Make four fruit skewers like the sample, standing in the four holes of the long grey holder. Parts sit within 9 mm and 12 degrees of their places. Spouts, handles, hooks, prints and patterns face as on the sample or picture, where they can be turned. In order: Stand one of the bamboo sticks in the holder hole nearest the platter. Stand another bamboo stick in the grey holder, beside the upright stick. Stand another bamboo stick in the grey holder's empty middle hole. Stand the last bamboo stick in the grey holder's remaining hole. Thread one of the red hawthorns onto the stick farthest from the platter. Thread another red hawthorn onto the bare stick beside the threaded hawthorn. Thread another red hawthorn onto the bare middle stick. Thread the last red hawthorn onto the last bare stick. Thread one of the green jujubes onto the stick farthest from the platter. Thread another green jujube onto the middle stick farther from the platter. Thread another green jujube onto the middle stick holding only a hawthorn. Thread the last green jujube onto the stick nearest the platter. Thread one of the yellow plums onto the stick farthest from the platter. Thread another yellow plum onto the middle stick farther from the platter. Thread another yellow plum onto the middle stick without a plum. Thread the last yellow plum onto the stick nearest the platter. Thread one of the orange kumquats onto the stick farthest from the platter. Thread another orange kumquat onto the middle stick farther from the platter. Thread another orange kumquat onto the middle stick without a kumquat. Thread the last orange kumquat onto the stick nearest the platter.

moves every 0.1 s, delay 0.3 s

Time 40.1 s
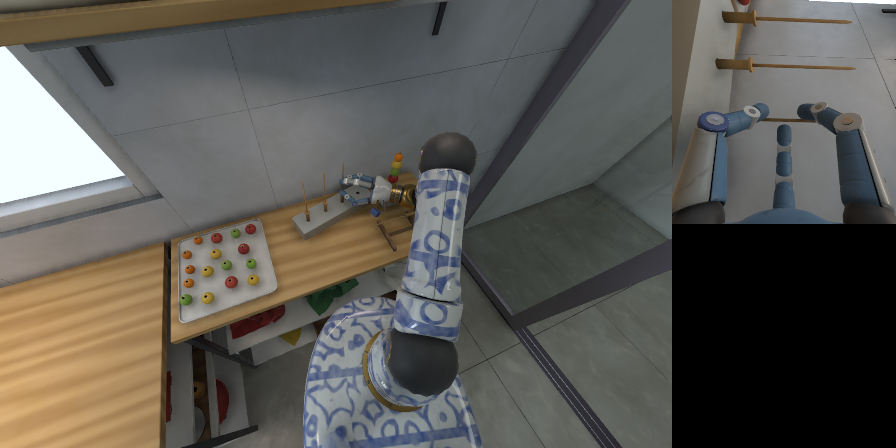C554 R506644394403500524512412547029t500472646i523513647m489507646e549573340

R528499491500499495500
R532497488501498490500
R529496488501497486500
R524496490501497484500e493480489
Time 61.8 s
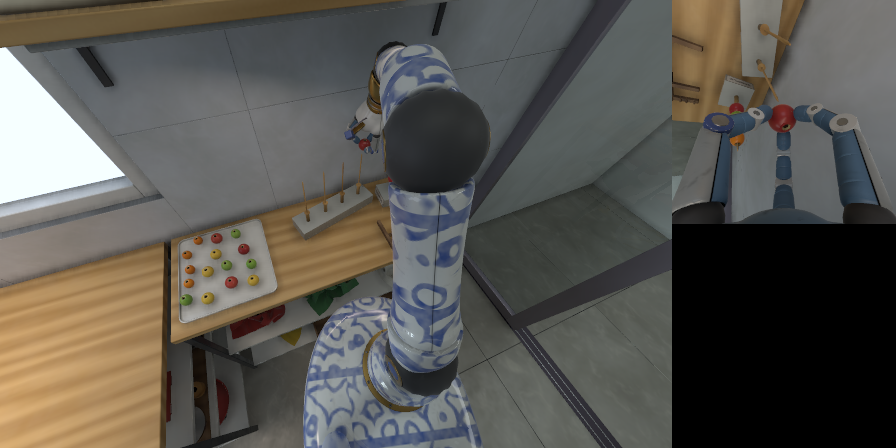C554 R519611404490593534474464590028t500477646i519510646m482510646e523537302

R497504499499500500500
R495509498498500500500
R496512498498500500500
R499514499
R500518500t500508497i491495496m509496496
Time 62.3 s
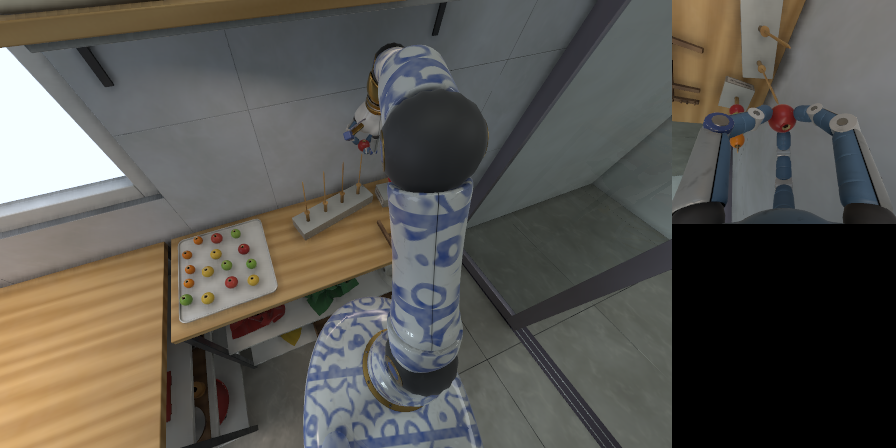C554 R518612404490594533474465590028t500477646i519510646m482510646e522537302

R500522500501500500500
R500528500502500501500
R500531499503500501500
R500532499503500501500
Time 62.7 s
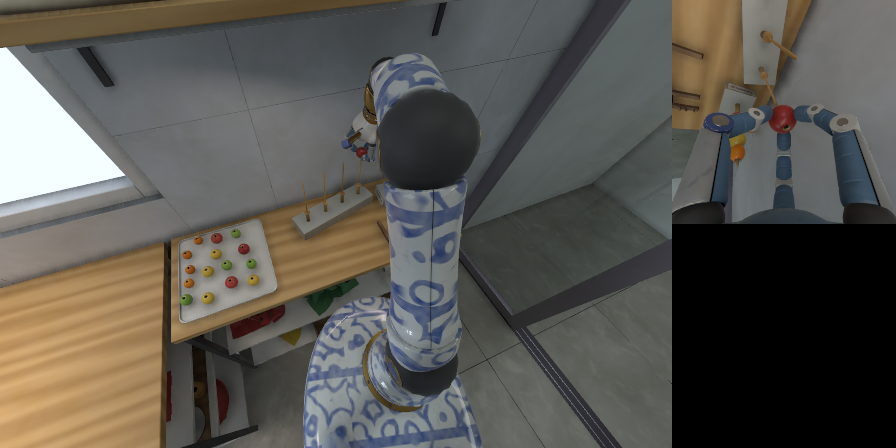C554 R518618403490594533474466590028t500477646i519511646m481511646e522538304

R500531500504500501500e497504506
R500531500503500501500
R500531499503500501500
R501529500
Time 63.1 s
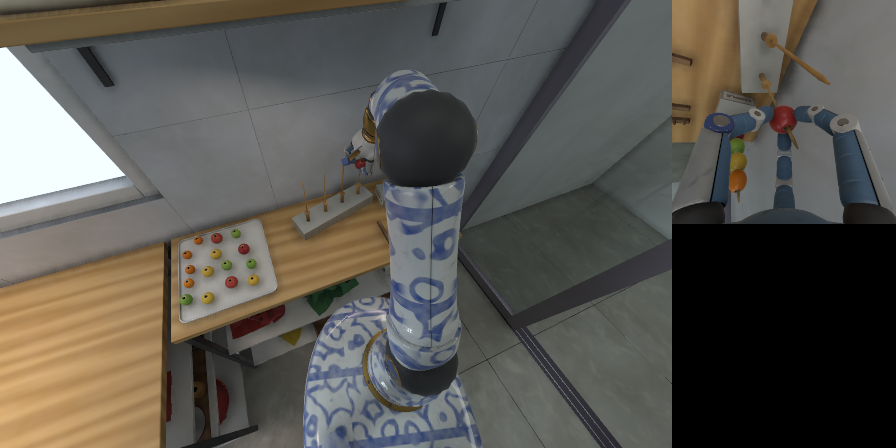C554 R518630403488592537474461589028t500478646i519512646m481511646e522539305

R500526500
R499521500
R500515500
hold
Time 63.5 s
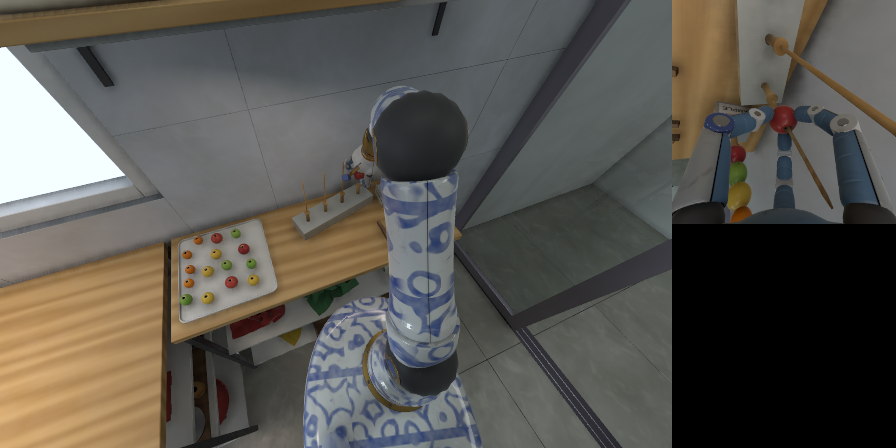C554 R518642403487591540475458587028t500478646i518512646m481512646e521540309

R500504500
hold
hold
R500499500t500504498i493495497m507496497
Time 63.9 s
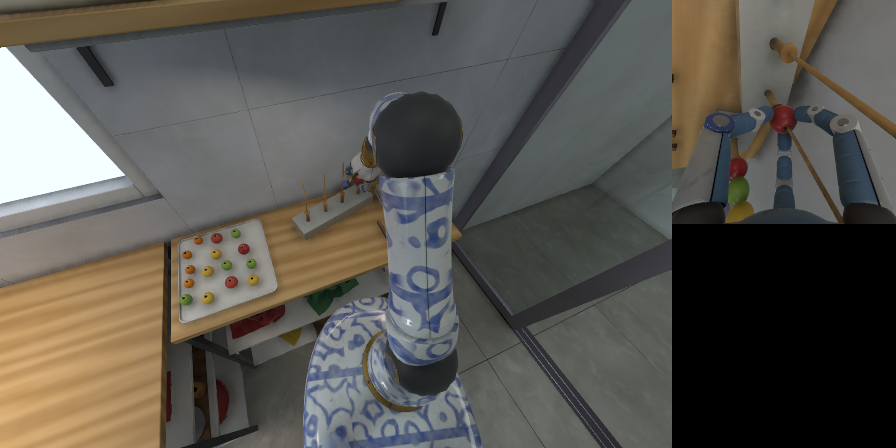C554 R518647403487591540475458587028t500478646i518512646m481512646e522542311

R500496500t500501499i498498499m502499499
R500489500t500499500i500501500m500501500
R500480499i501501500m499501500
R500468500t500499500i501501500m499501500
R501457500t500498500i502501500m498501500
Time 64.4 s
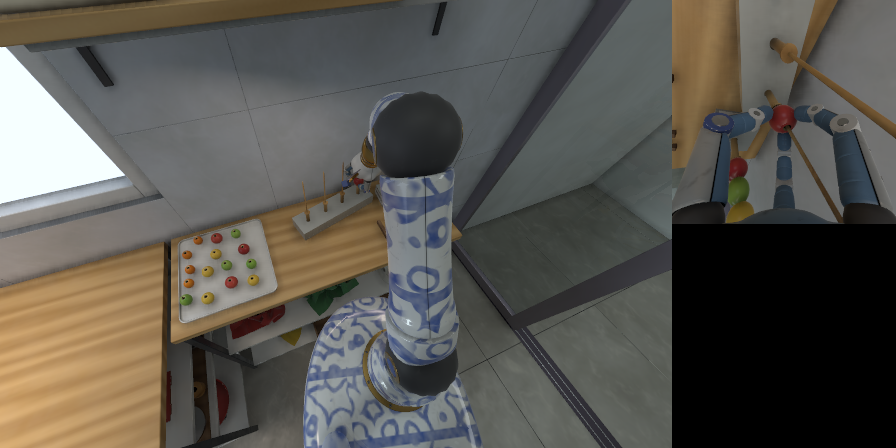C554 R518646403487591540475458587029t500477646i519511646m481511646e522542311

R501450499t500494500i506503500m494503500
R498448498t500490500i510505500m491505500
R487458491499500501500m492504500
R474471482499500502500
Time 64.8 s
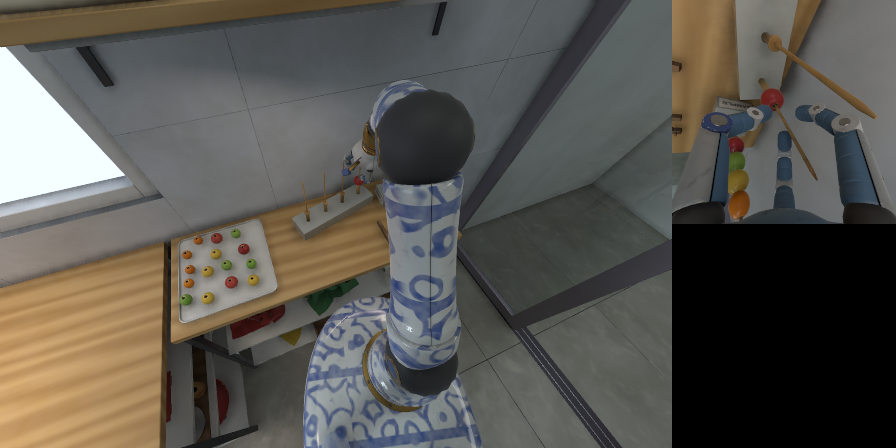C554 R518633403487591540475458587033t500475646i520512646m480513646e522539305

R464481474500499503500
R459487470500499503500t500499501
R457491470499499503500
R456494470498499503500
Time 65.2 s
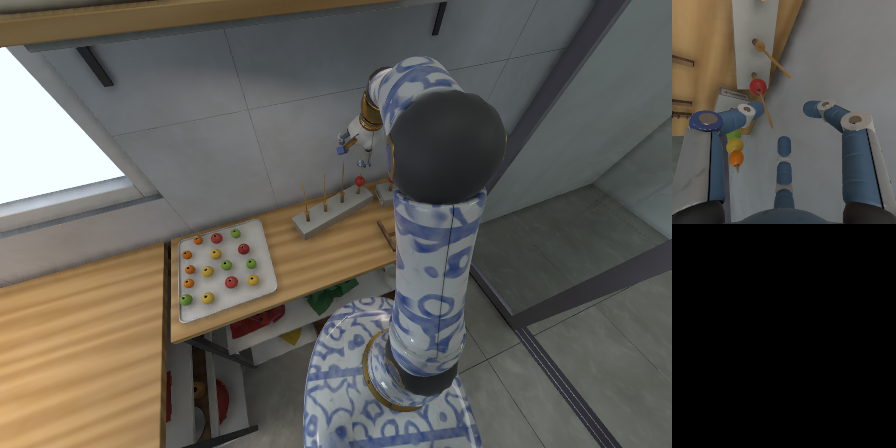C554 R512615399486591540475458587052t500466646i529517646m471517646e523534296

R456497471499499503500
R456500471499499504500
R454503472499499504500
R455507474499500503500
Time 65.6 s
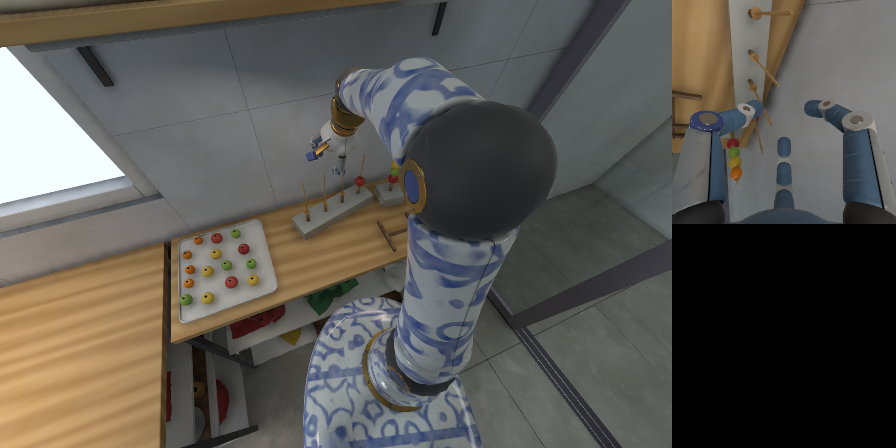C554 R493611386482590539476457587054t500465647i530517646m470518646e525531285

R454512475499501502500
R455516477498501501500
R456522478498503500500
R458526480499506499500e472506503
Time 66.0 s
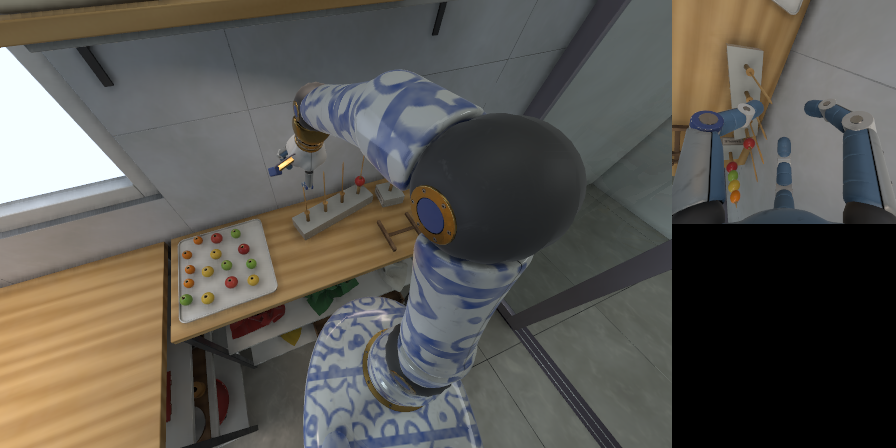C554 R474612373477590538478457588054t500465647i530517646m470518646e525530280

R458528481499508498500e465509503
R458529481498509497500e460513503
R460530480498510496500
R461530480499510495500
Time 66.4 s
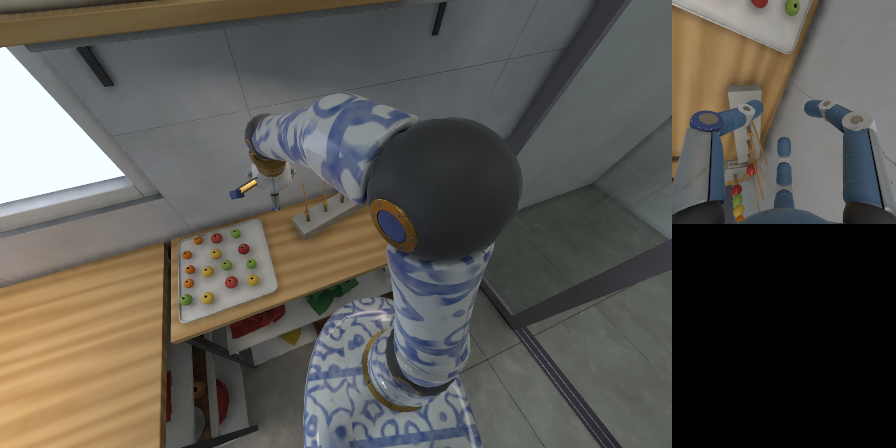C554 R455621363480590537482459589054t500465647i530517646m470518646e516532282

R463533479499510495500
R468537481498509496500
R476540486499507497500
R484542490499505499500
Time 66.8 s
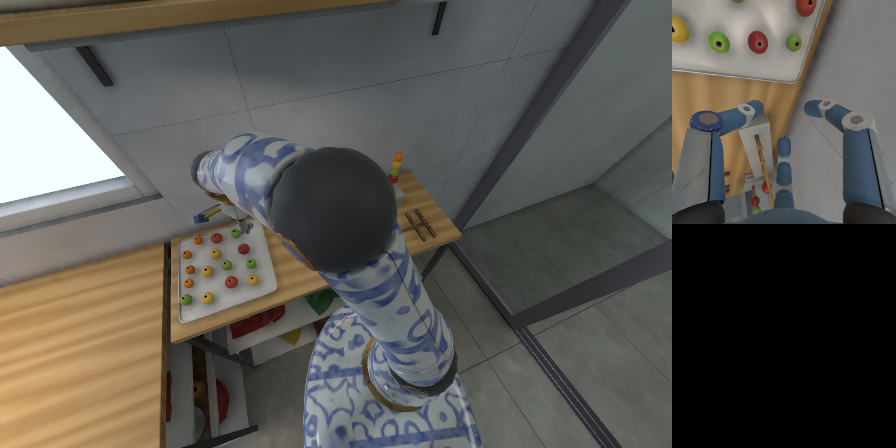C554 R438634354492592537493462592054t500465647i530517646m470518646e497539282

R491534494
R498523498500500500500
R500512500
R500503500
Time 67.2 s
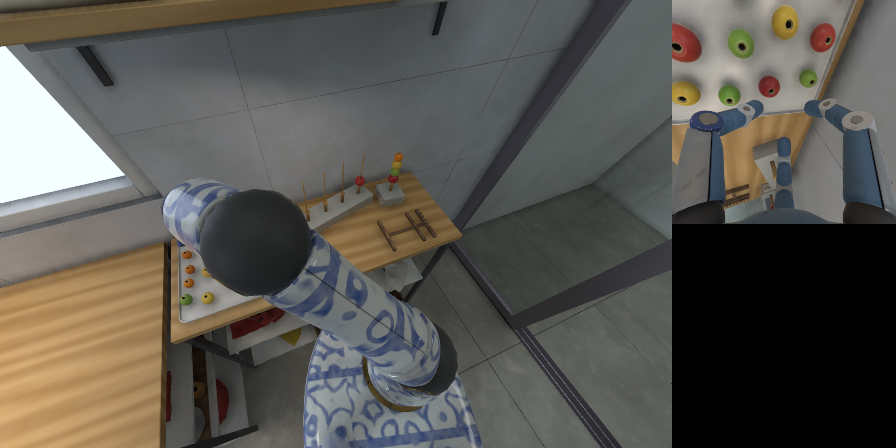C554 R427652347501593536502464593054t500465647i530517646m470518646e481549282

hold
hold
R500507500t500504500i498499500m502499500
R500514500t500506500i496498500m504497500
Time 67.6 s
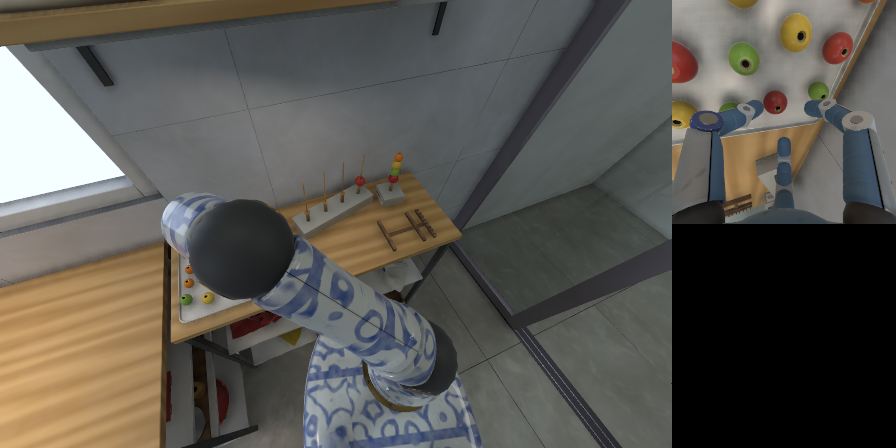C554 R426658347501593536502464593054t500465647i530517646m470518646e478552282

R501517500t500506500
R501516499t500506500i496498500m504498500
R501512499t500506500i496498500m504498500
R500508499t500506500i496498500m504498500
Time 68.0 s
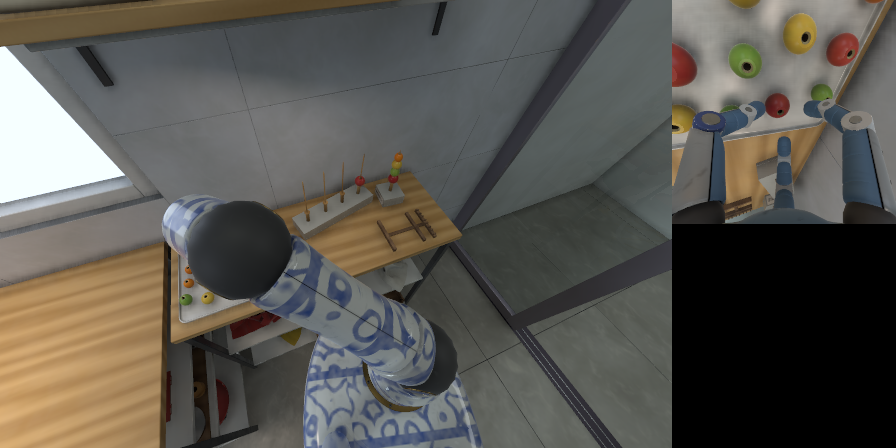C554 R426661347501593536502464593049t500468647i529517646m472517646e476554283

Rt500506500i496497500m504498500
Rt500506500i496497500m504498500
Rt500506500i496497500m504498500
Rt500506500i496498500m504497500
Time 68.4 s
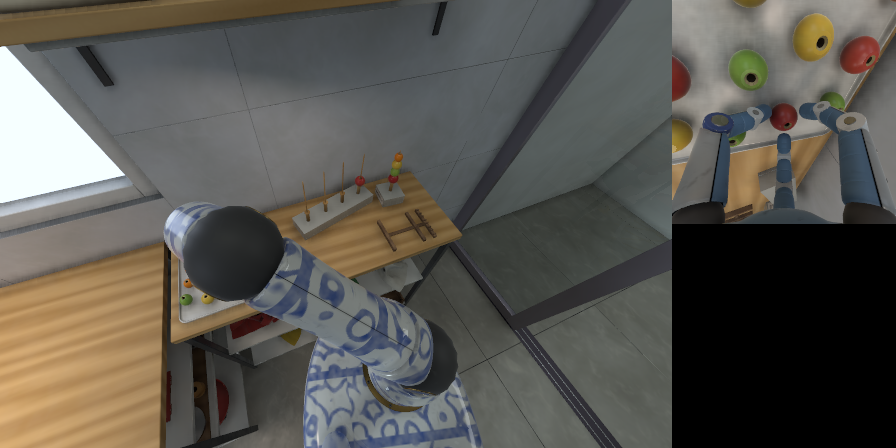C554 R427667347501593536502464593037t500476647i524514646m476514646e474556283

Rt500503499i497499499m502498499
Rt500505497i493496497m507496497
R500499500t500507496i490493495m510494495
R500491500
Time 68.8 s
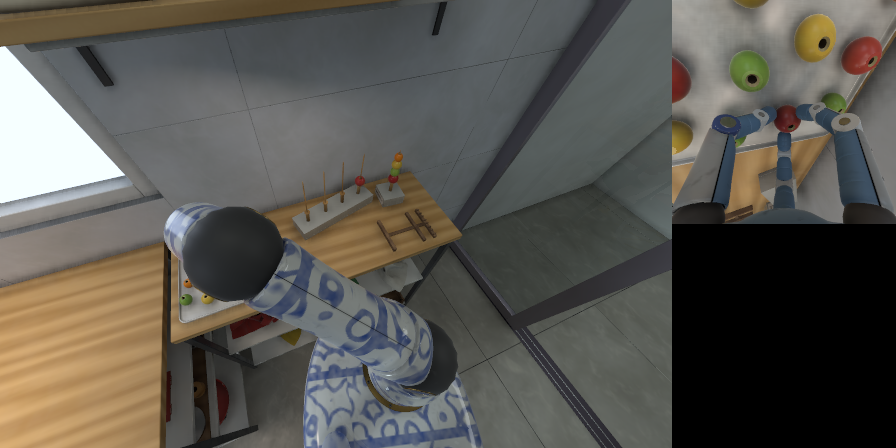C554 R427667346501593536502464593029t500482648i521512647m479512647e474556283

R501481502
R506470508498496501500
R510462516496491501500i491495496
R515458521494488501500
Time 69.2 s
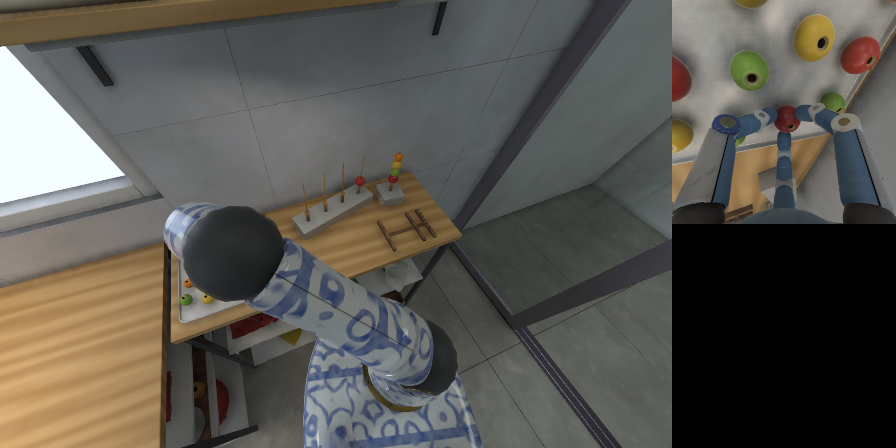C554 R427666346501593536502464593027t500482647i520512646m480512646e475555283

R518456523494486501500
R521458524494485501500
R523458524494485501500
R525462523495485501500
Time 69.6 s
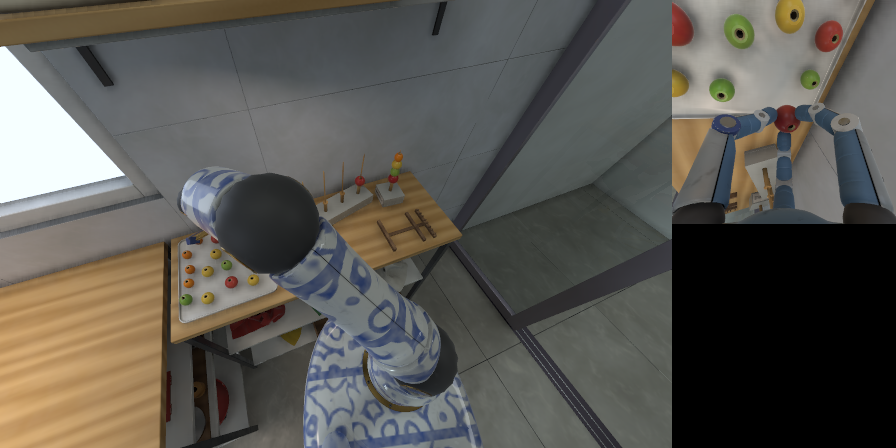C554 R430650352495595531491469595026t500482647i520512646m480512646e486547288

R527464524496484501500
R531466524496483501500
R534469523497483501500
R537472522498483501500
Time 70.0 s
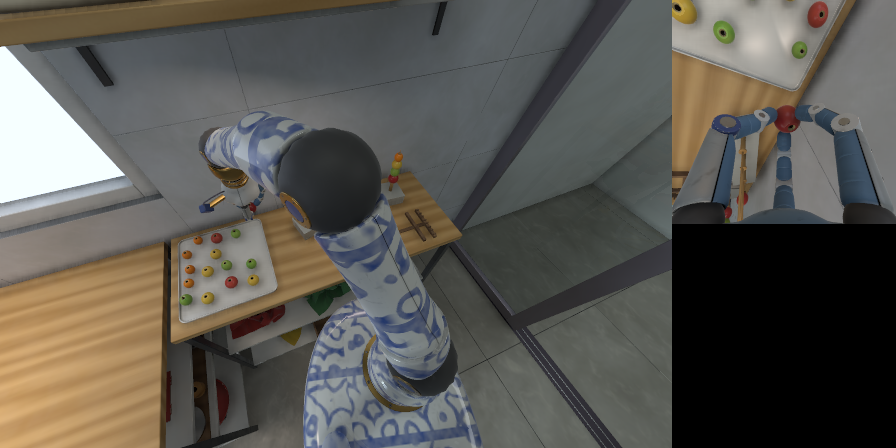C554 R439632362488597521471476593026t500482647i520512646m480511646e500541295

R541475522500483501500
R544479521501483501500
R547483520503483501500
R548488520504484501500
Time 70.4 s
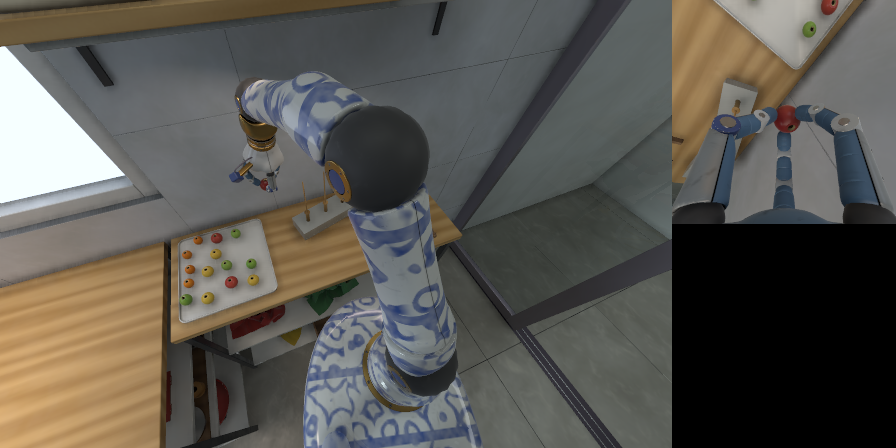C554 R454619373482597513449479583026t500482647i520512646m480511646e510538299

R549492519505485502500
R549496518506486502500
R548497518507487502500
R546498518507487501500
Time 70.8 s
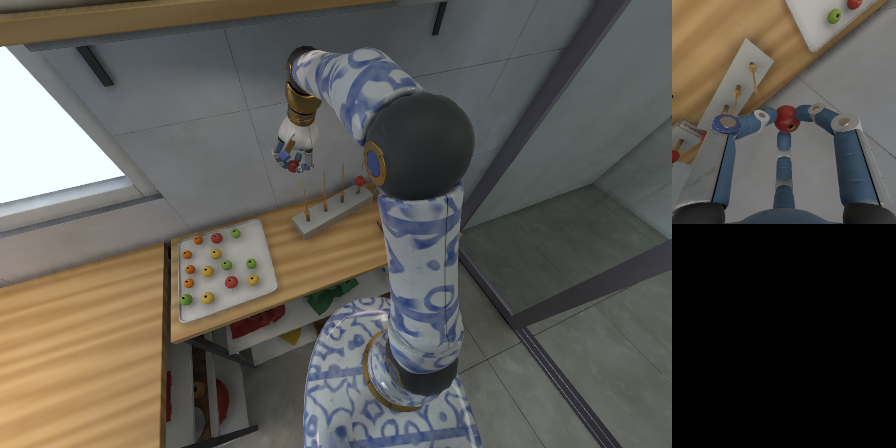C554 R473611382476596512430475567026t500482647i520512646m480511646e520537300

R542499516505487501500
R532499513503490501500
R522500510502493500500
R511500505i491494496m509496496
